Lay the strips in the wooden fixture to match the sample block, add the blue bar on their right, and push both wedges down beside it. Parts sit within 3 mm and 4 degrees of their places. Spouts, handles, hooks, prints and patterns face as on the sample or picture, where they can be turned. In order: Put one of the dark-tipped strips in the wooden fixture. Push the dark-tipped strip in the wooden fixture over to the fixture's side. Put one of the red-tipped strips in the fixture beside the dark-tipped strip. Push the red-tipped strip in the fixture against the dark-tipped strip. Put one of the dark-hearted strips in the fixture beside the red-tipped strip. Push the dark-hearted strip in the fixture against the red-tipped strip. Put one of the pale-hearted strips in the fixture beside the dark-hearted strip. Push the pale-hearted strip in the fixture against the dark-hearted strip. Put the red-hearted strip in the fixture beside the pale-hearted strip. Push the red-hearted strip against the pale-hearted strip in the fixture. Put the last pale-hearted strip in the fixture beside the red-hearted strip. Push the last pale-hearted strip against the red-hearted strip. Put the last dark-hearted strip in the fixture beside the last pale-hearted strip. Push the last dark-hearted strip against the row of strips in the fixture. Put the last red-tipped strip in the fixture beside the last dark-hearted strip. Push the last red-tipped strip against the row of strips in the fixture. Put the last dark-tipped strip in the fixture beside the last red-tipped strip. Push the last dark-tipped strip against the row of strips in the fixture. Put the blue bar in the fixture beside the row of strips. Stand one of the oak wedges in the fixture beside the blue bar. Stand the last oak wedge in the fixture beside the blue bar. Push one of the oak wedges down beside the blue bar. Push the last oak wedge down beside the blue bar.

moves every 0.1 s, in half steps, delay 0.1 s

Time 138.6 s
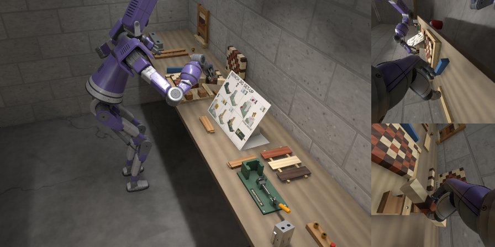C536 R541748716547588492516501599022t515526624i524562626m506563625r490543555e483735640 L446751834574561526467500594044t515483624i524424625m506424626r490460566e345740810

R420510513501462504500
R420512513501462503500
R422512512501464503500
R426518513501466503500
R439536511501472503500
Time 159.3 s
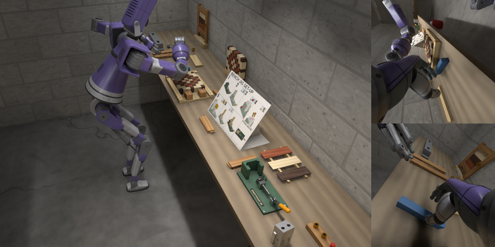C536 R485758806500600500499500600047t515516624i524578626m506578625r490540566e488732712 L446751835574562526467500594035t515478625i524429625m506428625r490460566e339695823

R505538497i500495500e504502489
R503538499t500504500i500494500m500495500
R500538500t500504500i500494500m500495500
R500532500i500494500m500495500
R500522500t500503500i500494500m500495500
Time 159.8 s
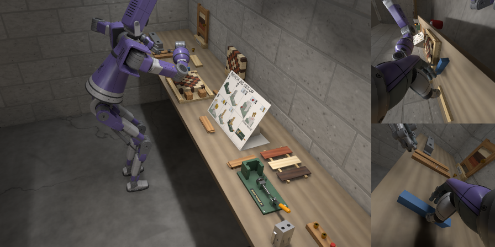C536 R486767806500600500498500600034t515522624i524570626m506571625r490540566e489733709 L446751835574562526467500594035t515478625i524429625m506428625r490460566e339695823

R500514500t500504500i500494500m500495500
R500508500i500494500m500495500
Rt500504500i500494500m500495500
Rt500501500i500499499m500495500
Rt500499500m500495500
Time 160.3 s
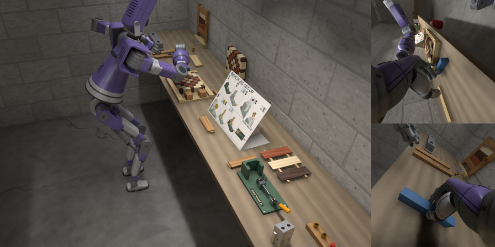C536 R486770806500600500498500600022t515526624i524562626m506563625r490540566e488735709 L446751835574562526467500594035t515478625i524429625m506428625r490460566e339695823

Rt500504499i499496499m500499499
Rt500510498i499493499m500498499r500500498
R500498500t501515496i499491498m500497497r500500497
R500482500m500495498
R500460500t501514497r500500497
